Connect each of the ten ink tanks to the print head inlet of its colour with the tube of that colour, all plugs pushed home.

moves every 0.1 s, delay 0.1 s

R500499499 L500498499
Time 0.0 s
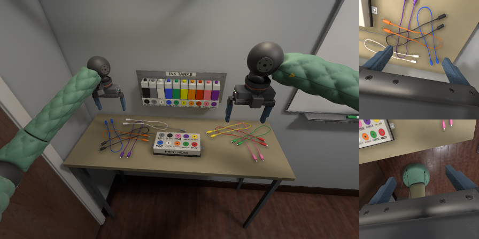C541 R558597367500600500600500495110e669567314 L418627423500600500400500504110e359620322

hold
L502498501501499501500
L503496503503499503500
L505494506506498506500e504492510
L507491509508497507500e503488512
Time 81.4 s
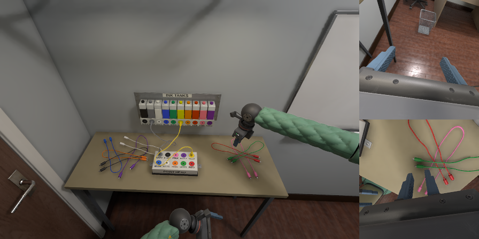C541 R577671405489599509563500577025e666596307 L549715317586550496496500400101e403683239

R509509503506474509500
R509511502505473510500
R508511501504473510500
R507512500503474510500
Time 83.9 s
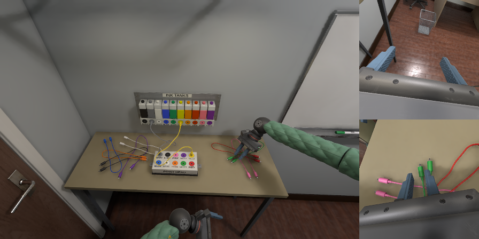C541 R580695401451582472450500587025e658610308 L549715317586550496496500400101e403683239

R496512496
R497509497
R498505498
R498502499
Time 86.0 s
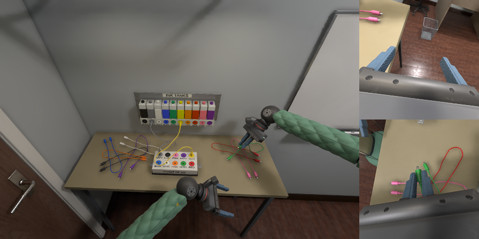C541 R583668406447584484471500596012e667598303 L558686344586551496496500400101e417684264

R510447513500518500500 L520479557e534491555
R509447513500517500500 L520482557e534488553
R509447513500517500500 L522483557e536485553
R508447512500517500500 L523485558e537482552
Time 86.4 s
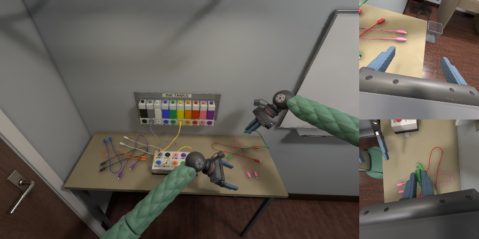C541 R587646412445584498497500600012e673589299 L567679368586551496495500400101e430679286

R507449510500517500500 L524487558e539479551
R504453509501517500500 L526487557501499501500e541476550
R503460508501518500500 L529488556e543473549
R501473505500517501500 L532491553e546470546
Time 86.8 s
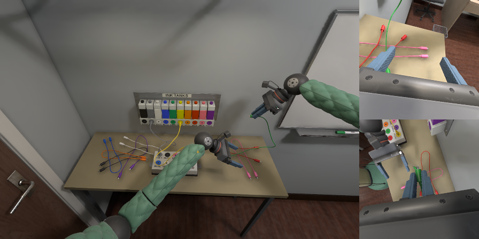C541 R590628416447584513523500597012e676582296 L579674393585552496496500400101e445670305

R501480505501517502500 L536492550500500501500e549466544
R501484505501517503500 L540495539e550467537
R501484505502518504500 L542498530e549468530
R502484505503518505500 L538501517e543474520
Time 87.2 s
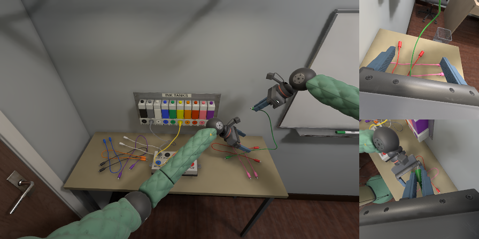C541 R591621418448581527547500588012e679579291 L596673411585552495495499400101e463657319

R502484504504517506500 L531502507501499501460e535479512
R502484504506517507500 L522502501501499500460
R503483504507517507500 L513501500501499500460
R503483503507517507500 L505502499
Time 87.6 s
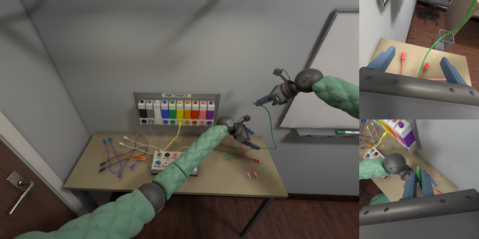C541 R592615421450573546568500574012e682577285 L606674413585553496496500400079e472653322

R504482503508518507500 L501503499500500500460
R504476503509518507500 L499509499500500500465
R505467502509518506500e505493491 L499515499
R505456501509517505500 L499523499
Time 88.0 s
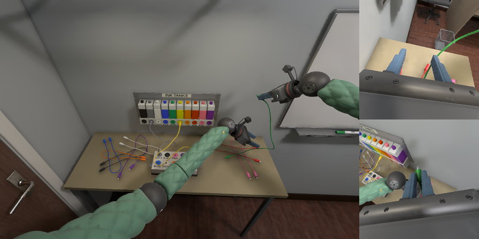C541 R595605423458562566584500554012e685575279 L607679413585553497496500400035e473653322

R505446501510517505500 L499528499
R505444500509517504500 L499528499
R505445500509517503500 L499524499
R504443500508518503500 L498519499
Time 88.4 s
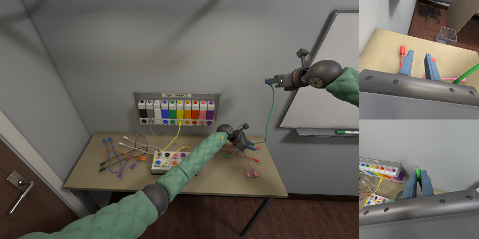C541 R598583423474550583595499531012e686572277 L607691413585553496496500400026e475653321

R504445499507518502500 L498511499e514494501
R504449499506516501500 L498505499
R503456499504514500500
R502465499503512500500e493496518
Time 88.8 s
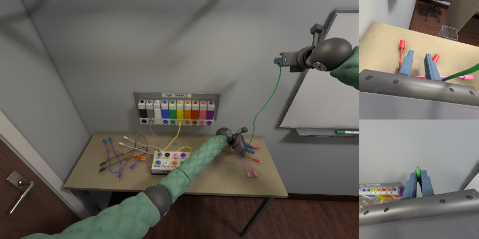C541 R600562423493542590600500508012e684571283 L607694413585553496496500400026e476654319

R502471498502510500500
R501479498501507500500
R499486498500504500500
R499491499
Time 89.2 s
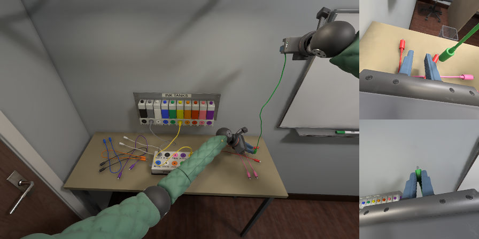C541 R601554423503541591600500497012e683569286 L607695413585553497496500400026e476654319

R499496499500501499500
hold
R498499498500500500500
hold
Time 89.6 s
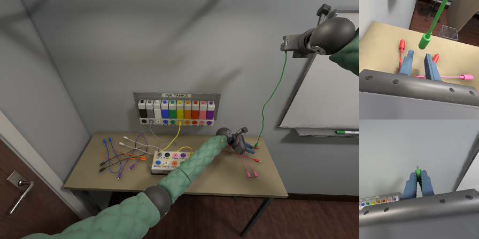C541 R601553423504541591600500496012e682569288 L607694413585553497496500400026e476654319

hold
L498497499
R498498498
L498497499
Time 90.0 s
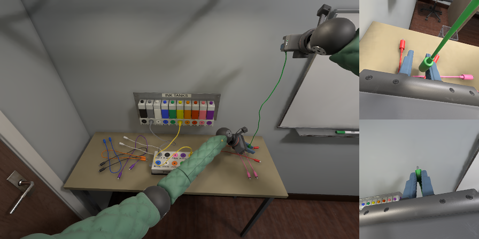C541 R601553423504541591600500496012e682569288 L607694413585553497496500400026e476654319

hold
hold
hold
hold
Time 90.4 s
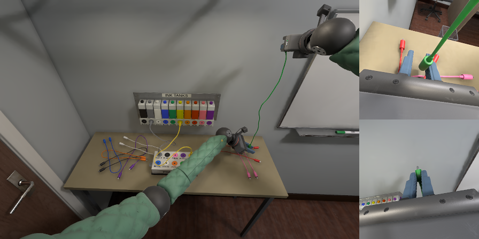C541 R601553423504541591600500496012e682569288 L606694413585553497496500400026e476654319

L492495499500500500540
L485491499500500500540
L476488500500500500540
L471485500500500500540
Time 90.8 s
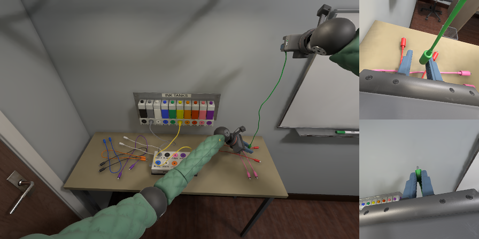C541 R601553423504541591600500496012e682569288 L601692413585553497496500400051e471656319

L467484501500500500540
L469483500500500499534e483504501
L472483495e485505499
L475484489e484506496
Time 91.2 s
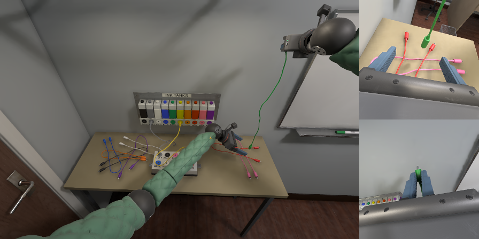C541 R601553423504541591600500496012e683569287 L589685413585553497496500400100e460660317

L475485477e478511489
R496499499 L472489464e473518480
R484500501499500500500 L472493453e471522472
R471501504498500500500 L473496447500501499500e471522467
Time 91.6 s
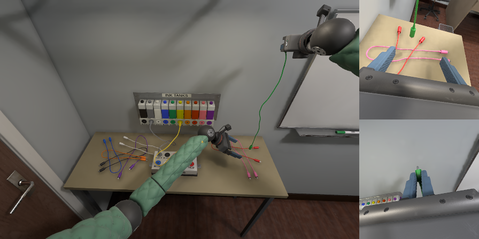C541 R599553424504541591600500496012e681569290 L578681400585553497497500400100e446668308

R457506507493500500500 L475499445e472520465
R448511508488500500500 L477502444e473519463
R443518508485501500500 L479504444e475517462
R440526507484501501500 L479505442499500499500e474516460
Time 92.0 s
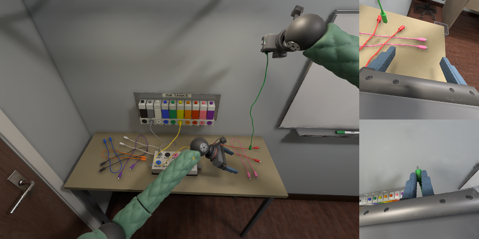C541 R580559427504554584600500496012e670571309 L568682377585553497496500400100e433677291

R444534503485500501500 L480505442e475513460
R450542498485500500500 L481506442500501499500e475511460
R456549495486500500500 L481509442500501499500e475509458
R461553493488500501500 L481510444e476507459
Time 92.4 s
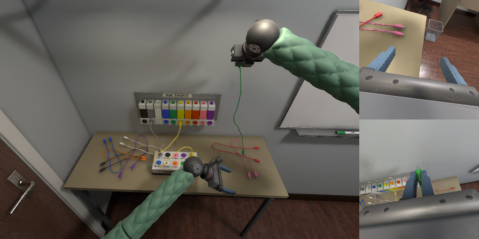C541 R559576428504571570600499495012e657576325 L561685353586551497496500400100e422683271

R464556491490500501500 L481514444e476505458
R465556491491500500500 L482517446e475503458
R465556491493500500500 L482522449500500499500e476501459
R464554491496500500500 L483527453e478500461
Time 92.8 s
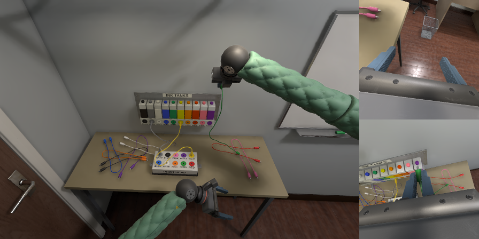C541 R544601425503580560600499495012e648587331 L553693331586551497496500400100e410684252

R462552491 L486533460e482498468
R460550492 L491535470500501499500e488498477
R459548493 L494533482
R456550493e468529510 L496530490
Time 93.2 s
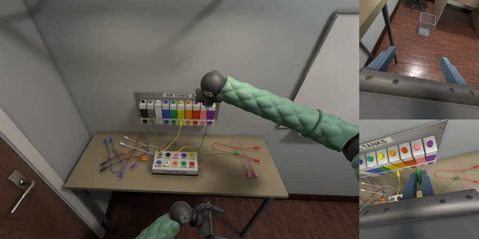C541 R528623422503581559600499495012e637600335 L549708318586550496496500400100e404683240

R456546495e465526511 L498520497
R453546496e462527511 L499514498
R453544498e460527510 L499506499
R452542501e458524510
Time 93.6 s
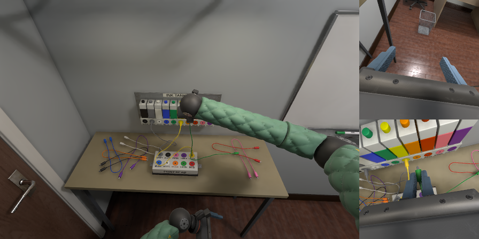C541 R509644421503581559600499495012e622611339 L549714317587550496496500400100e404683238

R457539507e459520510
R463535513
R476528517
R485522518500499501500
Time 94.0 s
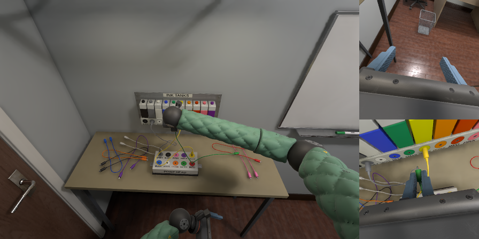C541 R494659426504581559600499495012e607618343 L549714317587550496496500400100e405683238

R494514516
R499507511
R501502505500500500500
R501499501
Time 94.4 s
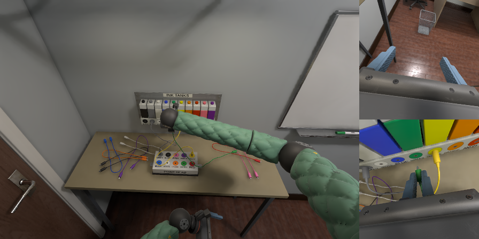C541 R492664432503581559600500496012e603619343 L549714317586550496496500400100e404683238

hold
hold
R500498499 L500499499
hold
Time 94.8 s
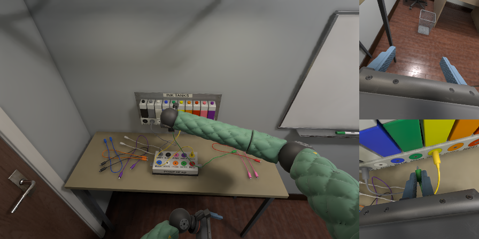C541 R492664432503581559600500496012e603619343 L549714317586550496496500400100e404683238

R502498499 L502500499
hold
R501498499
hold
hold
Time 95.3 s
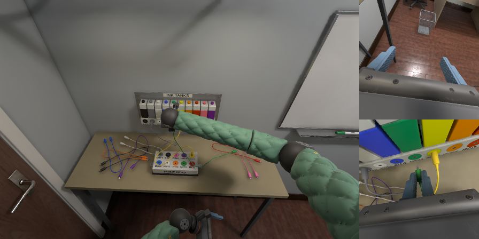C541 R493664432503581559600500496012e604619343 L550715317586550496496500400100e405683238

R499497505502500500500
R499497510503501500500e494496504
R500497510
R500498507501500500500
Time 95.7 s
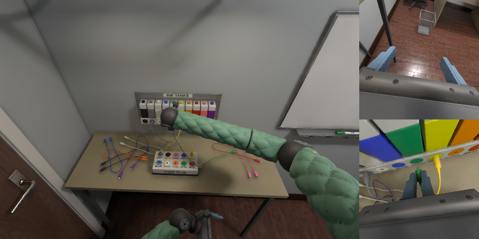C541 R492664435503579561600500495012e603618344 L550715317586550496496500400100e405683238

R500498505
R501498505
R502498507501500500500
R502499508502500500500
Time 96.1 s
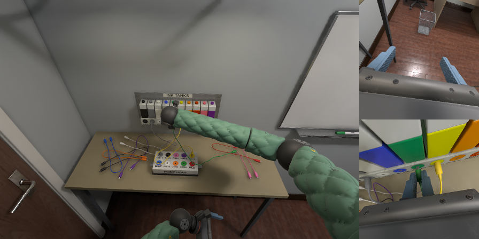C541 R492664437503579561600500495012e602618345 L550715317586550496496500400100e405683238

R501498507
hold
R501498505
hold
R501498505
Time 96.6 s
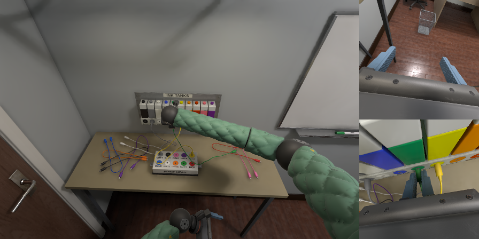C541 R492664439503579561600500496012e601618345 L550715317586550496496500400100e405683239

R502498508503500500500
R502498510
R503498510504500500500
R503498511
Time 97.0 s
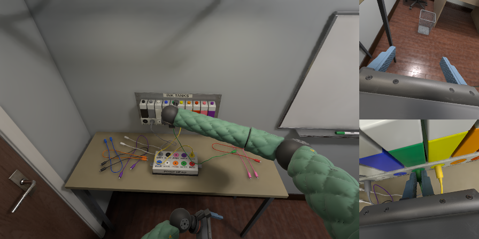C541 R493664440503579562600500496012e601618346 L550715317586550496496500400100e405683239

hold
hold
hold
R503498504501501500500
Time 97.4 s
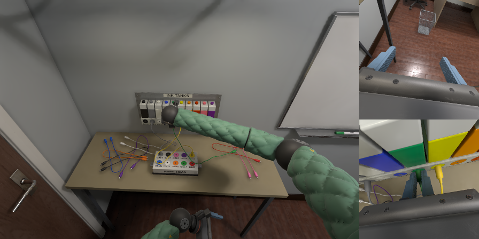C540 R493664441503579562600500496012e601618346 L550715318586550496496500400100e405683240

R502498499499501500500
R502499498
R502499498500500500514
hold
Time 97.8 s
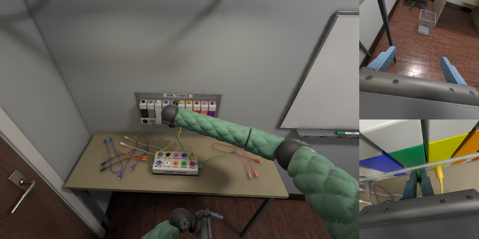C541 R493664439503580561600500496012e602618344 L550715317586550496496500400100e405683238

hold
hold
R501497497
R500493492
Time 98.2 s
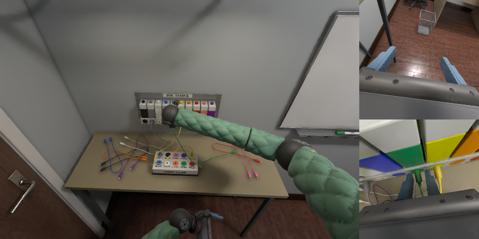C541 R493664439503579561600500496026e602618344 L550715317586550496496500400100e405683238

R500488486e503497501
R505483484500501500500e508494501
R512482485500503500500
R526489484500508500500
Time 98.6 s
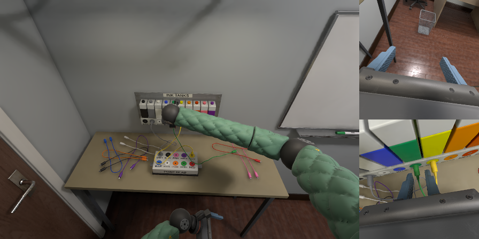C541 R495659434504579561600500494026e605616344 L550715317586550496496500400100e405683238

R540498483500514500500
R550506484499518500500e522508485
R553511486499520500500e522507485
R554515487500521500500e520510483
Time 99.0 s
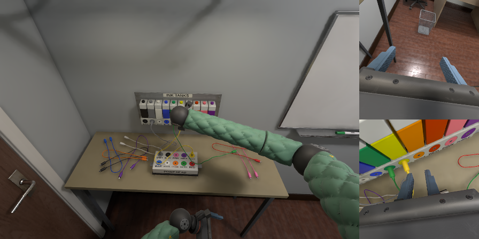C541 R515660427518580557595500470026e616619338 L549715317586550496496500400100e405683238

R553517487500522500500e519512482
R555518487499522500500e518511482
R553519487499521500500e517511482
R553520487500522499500e515511482
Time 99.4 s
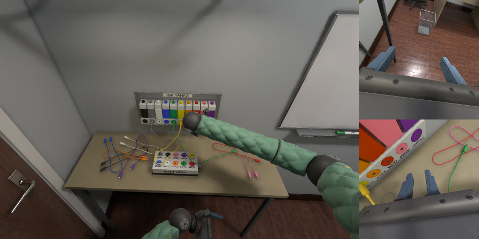C541 R537668422534581548581500442026e626623329 L549715317586550496496500400100e404683238

R553521487500522499500e514511482
R550521488500521500500e512510482
R549521489500521500500e511510483
R544522490500519500500e508509486
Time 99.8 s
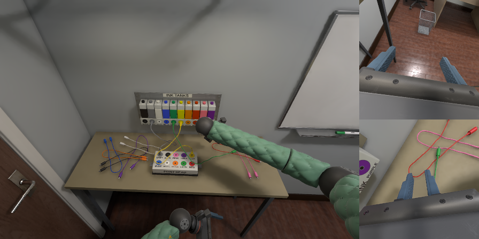C541 R559678418548581535559500419026e632628321 L549715317586550496496500400100e404683239

R540523491500518500500
R529519493500514500500
R521518495500512500500
R512513498500508499500
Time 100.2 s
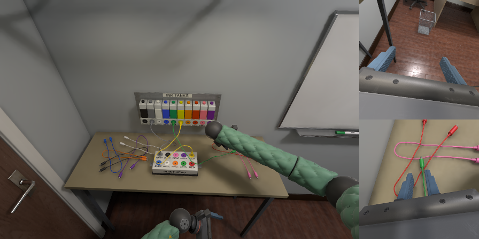C541 R572686415553581524541500409026e634631316 L549715317586550496496500400100e404683239

R506509499500505499500
R502504499
R500500499500501500500
R499498499
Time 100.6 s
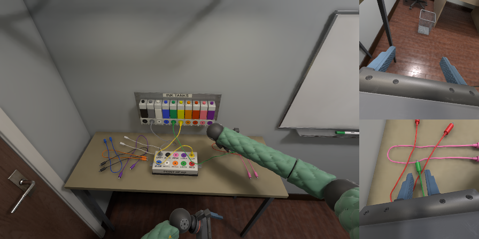C541 R575690415555581520535500406026e634633315 L549715317586550496496500400100e404683239

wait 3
R498498499
hold
R498498500
hold
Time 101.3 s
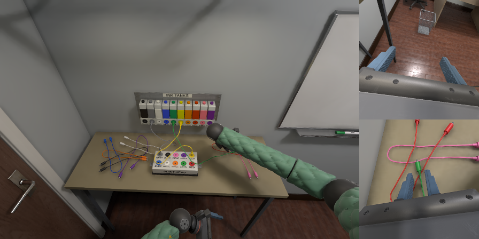C541 R575690415555581520535500406026e633633315 L549715317586550496496500400100e404683239

R499498499
hold
R502500500500500500492
R507504503500499499500
R511508504
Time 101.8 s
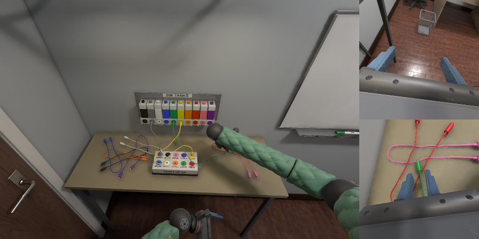C541 R576691416555581520535500406022e634633315 L549715317586550496496500400100e404683239

R512511505501499499500e501498501
R511513504501498499500
R508514503
R504513501
